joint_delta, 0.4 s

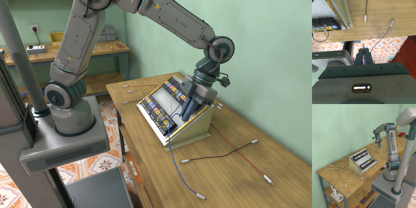R joints 37 25 4 95 -15 80 -29, 402 -294 217, -38 -1 -92, 1 -100 0, 7. Torso joints 484. Base. Camera 124 -675 564, 35 76 -55, 91 -41 1

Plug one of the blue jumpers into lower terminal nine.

R429474525630523417607493 B500500500
